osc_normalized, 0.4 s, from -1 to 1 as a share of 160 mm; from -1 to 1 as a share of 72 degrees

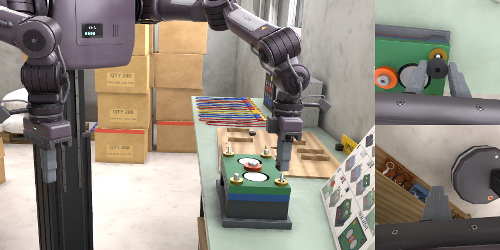R 369 -300 167, 0 0 -100, -100 -1 0, 0. L 651 155 162, 0 0 -100, 68 -73 0, 31. Base. Camera 1102 -676 491, -66 71 -26, 73 69 3

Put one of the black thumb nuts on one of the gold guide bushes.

[0.000, 0.000, 0.000, 0.000, 0.000, 0.000, 0.99, 0.009, 0.002, -0.025, 0.000, 0.000, 0.000, 0.62, 0.000, 0.000, 0.000]
